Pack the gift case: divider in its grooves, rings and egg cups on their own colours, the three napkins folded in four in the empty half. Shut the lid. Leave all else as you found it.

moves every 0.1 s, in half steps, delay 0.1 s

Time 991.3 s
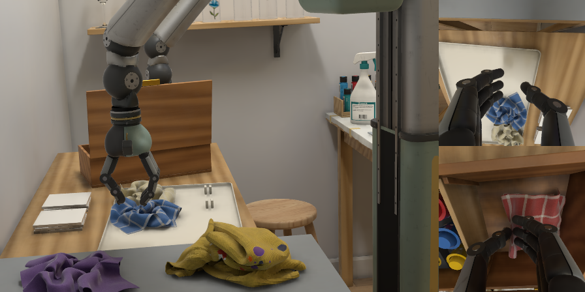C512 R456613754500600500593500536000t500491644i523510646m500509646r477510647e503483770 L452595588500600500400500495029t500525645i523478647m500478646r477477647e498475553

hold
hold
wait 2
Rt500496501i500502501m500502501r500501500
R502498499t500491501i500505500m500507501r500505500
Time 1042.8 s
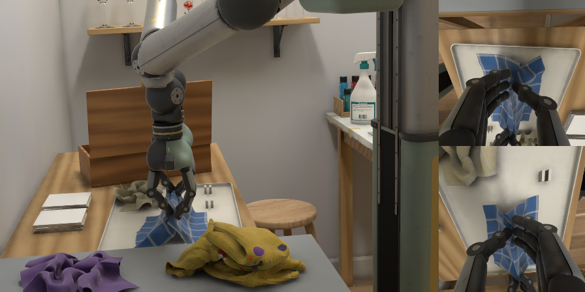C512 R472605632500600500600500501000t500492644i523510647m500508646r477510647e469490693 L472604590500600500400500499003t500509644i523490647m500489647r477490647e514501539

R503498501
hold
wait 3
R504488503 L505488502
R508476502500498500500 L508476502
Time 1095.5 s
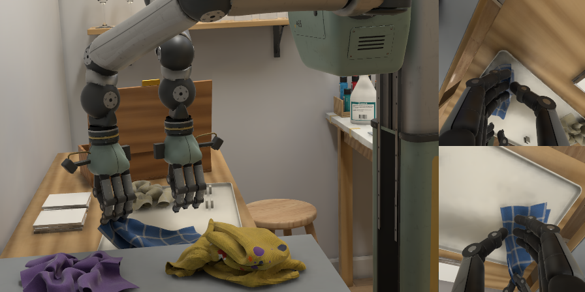C512 R478606605500600500548500412011t500483645i523515647m500512645r477515647e471498670 L441604587500600500437500578000t500505642i523490647m500489646r477490647e497497553

R498514496497502499500t500488500i500512500m500515501r500512500e501504493 L501506502
R498512496e501512497 L504508503
R501514497499502498500t500494500e502518499 L504510503
R500514496e503514494 L503508501
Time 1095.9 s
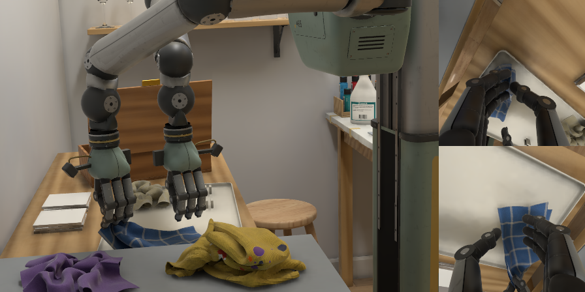C512 R478610604501600499547498412038t500472645i523527647m500528647r477528647e471500669 L441606587500600500437500578000t500505642i523490647m500489646r477490647e497499553

R500516496498502501500 L504508503
R500514496498502501500 L504508503
R499514498 L502508504
R500514500 L502508504
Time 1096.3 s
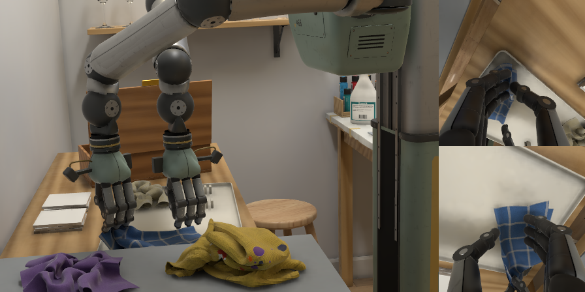C512 R477613603501600498545498411042t500470645i523529647m500529647r477529647e472503667 L441608587500600500437500578000t500505642i523490647m500489646r477490647e497500554

R500516500 L502508504
R501516502 L503508501
R501514502 L503508501
R503514501 L503508501
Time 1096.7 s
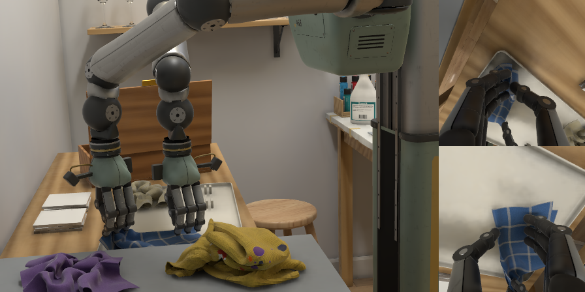C512 R477617603501600498545498411042t500470645i523529647m500529647r477529647e472505667 L441610588500600500437500578000t500505642i523490647m500489646r477490647e497501554

R503516501 L502506504
R501516502 L503506501
R501512502 L503504501
R501508502
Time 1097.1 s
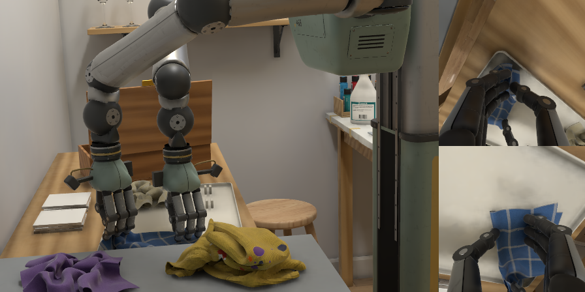C512 R477620602501600498545498411042t500470645i523529647m500529647r477529647e473508666 L441612588500600500437500578000t500505642i523490647m500489646r477490647e497502555

hold
hold
Ri500501500
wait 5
Rt500501500i500499500m500498500r500498500
Rt500504500i500495500m500495500r500495500
hold
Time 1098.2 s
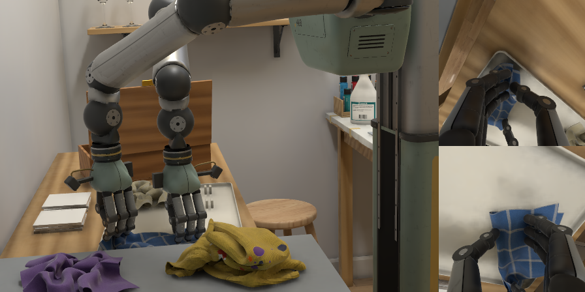C512 R477621602501600498545498411041t500470645i523529646m500529647r477529647e473508666 L441612588500600500437500578000t500505642i523490647m500489646r477490647e497503555

Rt500504500m500495500r500495500
Rt500504500i500496500m500495500r500495500
Rt500504500i500496500m500495500r500495500
Rt500504500i500496500m500495500r500495500
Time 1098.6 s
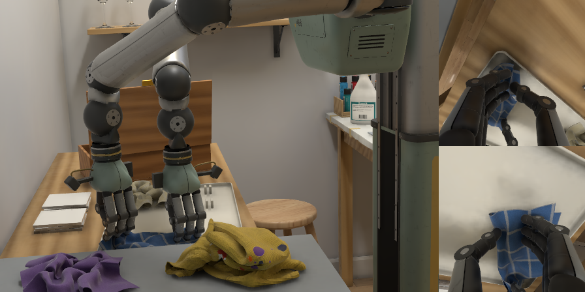C512 R477621602501600498545498411033t500473645i523524646m500523647r477523647e473508666 L441612588500600500437500578000t500505642i523490647m500489646r477490647e497503555

Rt500504500i500496500m500495500r500495500
Rt500504501i500496501m500495500r500495500
Rt500504501i500496501m500495500r500495500
Rt500504500i500496500m500495500r500495500
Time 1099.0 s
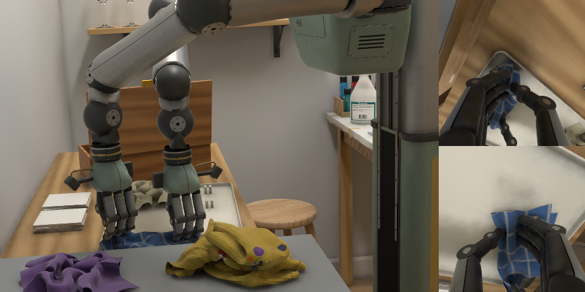C512 R477621602501600498545498411023t500477645i523519646m500518647r477517647e473508666 L441612588500600500437500578000t500505642i523490647m500489646r477490647e497503555

R502504504t500505500i500495500m500495500r500495500
Rt500505500i500495500m500495500r500495500
Rt500505500i500495500m500494500r500494500
Rt500504500i500495500m500494500r500494500
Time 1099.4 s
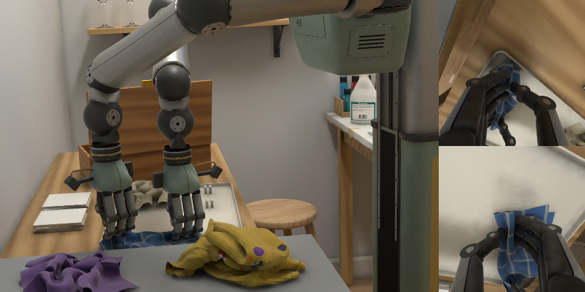C512 R477621602501600498545498411013t500482645i523514646m500512647r477512647e473508666 L441612588500600500437500578000t500505642i523490647m500489646r477490647e497503555

Rt500504500i500495500m500494500r500494500
Rt500505500i500496500m500494499r500494499
Ri500496500m500494499r500494499
Rt500505500i500496500m500494499r500494499
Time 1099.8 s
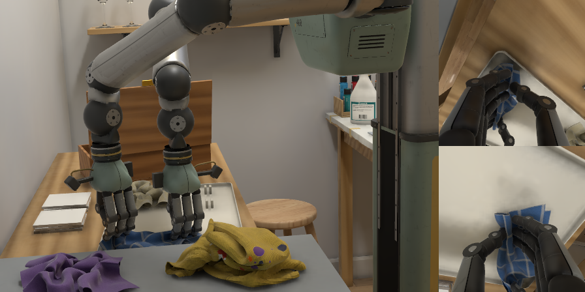C512 R477621602501600498545498411003t500485645i523509646m500507647r477506647e473508666 L441612588500600500437500578000t500505642i523490647m500489646r477490647e497503555

Rt500500501i500496500m500495500
Ri500496500
Ri500495500m500499499
Rt500502499i500501500m500497499r500499500
